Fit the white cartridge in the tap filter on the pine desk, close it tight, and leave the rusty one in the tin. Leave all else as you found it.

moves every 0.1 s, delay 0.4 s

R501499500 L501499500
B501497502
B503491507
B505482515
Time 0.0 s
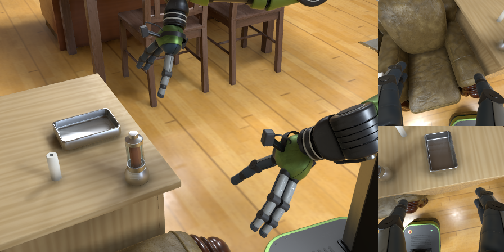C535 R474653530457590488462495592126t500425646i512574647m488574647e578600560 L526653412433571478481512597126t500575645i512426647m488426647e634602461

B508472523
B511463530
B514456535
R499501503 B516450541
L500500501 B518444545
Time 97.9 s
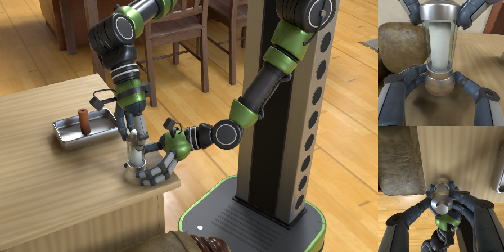C535 R467659469500600500457500590033t500475645i512523646m488527647e490596566 L468682470420523444444507582047t500532645i512470646m488465645e565598513

Rt500509498i500496499m500486496
R502499501t500516495i500491497m500481494
R502499501500501500500t500517494i500489497m500480494
R502499501500507500500t500518494m500479493
R501500501500514500500t500517494
R501499501500519500500t500516495i500490497
R501499501500520500500t500515495m500480494
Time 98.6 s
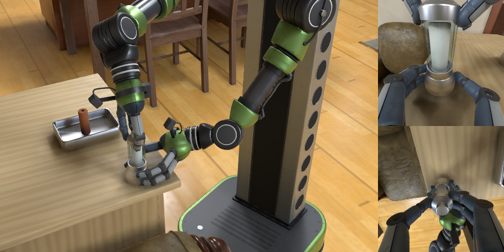C535 R467659469500600500461500592031t500476644i512522646m488527647e491596566 L468682470420523444444506583047t500532645i512470646m488465645e565598513

R501499501500515500500
Ri500491497
Rt500514496
R502499500
Ri500492498
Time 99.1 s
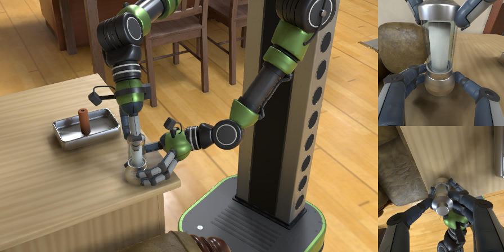C535 R467659469500600500479500598031t500476644i512522646m488527647e492597568 L468682470420523444444506583047t500532645i512470646m488465645e565598513

R502499500500501500500
hold
R501499500500502500500
R501500500500508500500
R501499501500513500500t500513496m500481494
R502499501500512500500
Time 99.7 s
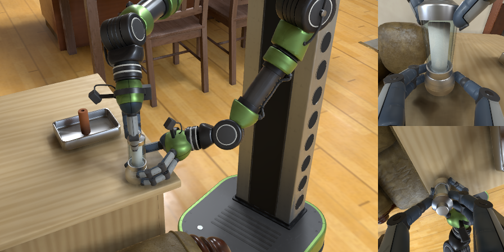C535 R467659469500600500484500599031t500476645i512522646m488527647e492597568 L468682470420523444444506583047t500532645i512470646m488465645e565598513

hold
R502500500500504500500i500495498
Rt500512496m500482494
Rt500512497i500496499
hold
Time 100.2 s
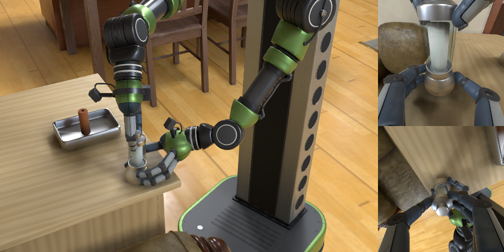C535 R467659469500600500495500600030t500476645i512520646m488527647e493597569 L468682470420523444444506583047t500532645i512470646m488465645e565598513

Rt500509498i500497499m500486496 Lt500474493i500521494m500522495
Rt500503499i500499499m500495499 Lt500491499i500507499m500508499
Rt500499500i500501500m500501500 Lt500501500i500499500m500499500
Rt500497500i500502500m500502500 Lt500502500i500498500m500498500
Rt500496500i500503500m500503500 Lt500503500i500498500m500497500
Rt500496500i500504500m500504500 Lt500504500i500497500m500496500
Rt500493500i500511500m500505499 Lt500506500i500494500m500496500
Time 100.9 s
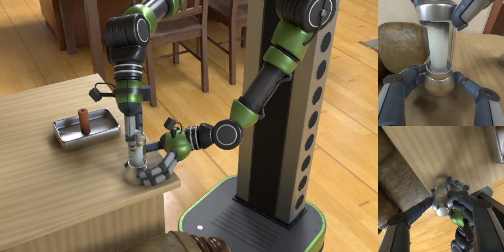C535 R467658469500600499496500600032t500476645i512521646m488529647e493597569 L468682471420523444444506583049t500532645i512469647m488464646e565598513

Ri500512501m500502500 Lm500499500
Ri500511501 Lt500503500m500501501
Ri500505500m500499500
R500498501t500495501i500503500m500503500 L501499501t500504500i500495500m500497500
R500493501t500489501i500507500m500509500 L504498503t500509500i500491500m500492500
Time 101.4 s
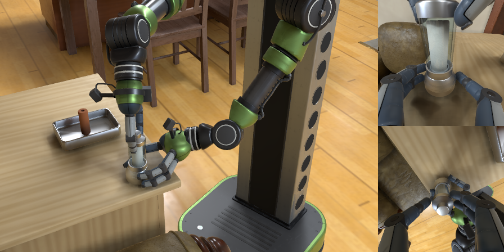C535 R467659469500600500496500600045t500469645i512529646m488534647e493597569 L467683470421523444443507582060t500538645i512463647m488459646e565598513

R500486502m500509500 L509496507
R501474504 L517493513501500500500
R501463506498500500500 L525489518502500499500
R504458514493500502500 L532484523505499496500
R506457522488500503500 L535480525508499494500
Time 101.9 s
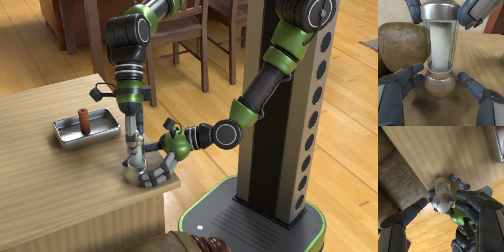C535 R467658469500600500496500600061t500460646i512539647m488538647e493597569 L468682470421523443443507582072t500545645i512456647m488456646e567599514

R508463529485500504500 L535477525510498493500
R508469529484500504500 L533477523510498493500
R506477524487500504500 L526481518508498494500
R505484517490500503500 L518487512506499496500
R503491510 L510493506
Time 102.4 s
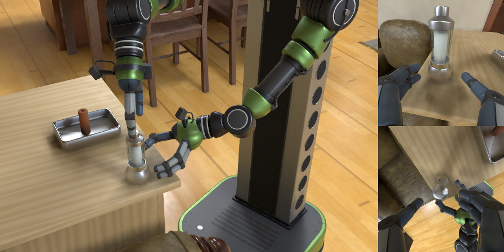C535 R468644473498600492496508600069t500456646i512543647m488542647e496600579 L478678478422530445443504582079t500549645i512452647m488452646e589602528

hold
hold
L501499501
hold
hold
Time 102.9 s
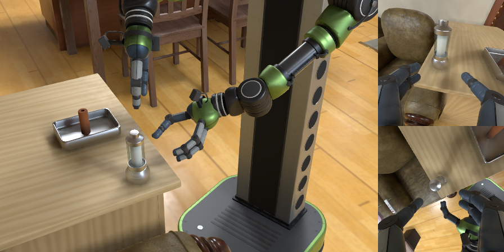C535 R470636480494597477496523597069t500456646i512543647m488542647e500601591 L487673484426541447442500582079t500549645i512452647m488452646e600600534

hold
hold
R500500501
hold
R500500501
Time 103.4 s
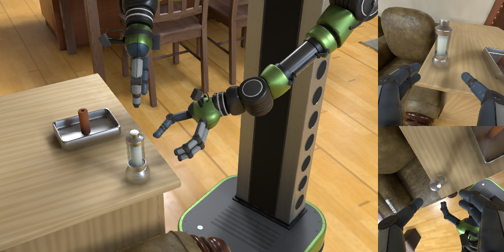C535 R470636481494597477496523597069t500456646i512543647m488542647e500601591 L487672484425541447442500582079t500549645i512452647m488452646e600600534

hold
R501500501
hold
hold
hold
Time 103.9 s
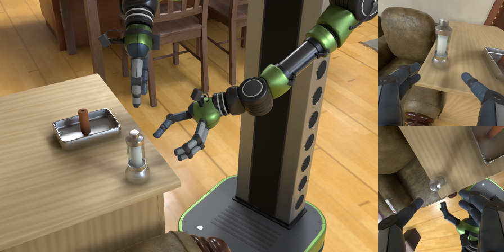C535 R470636481494597477496523597069t500456646i512543647m488542647e500601591 L487672484425541447442500582079t500549645i512452647m488452646e600600534

hold
hold
hold
hold
hold
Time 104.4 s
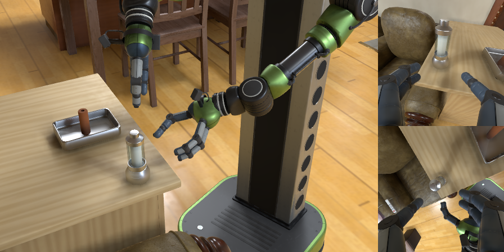C535 R470636481494597477496523597069t500456646i512543647m488542647e500601591 L487672484425540447442500582079t500549645i512452647m488452646e600600534

done
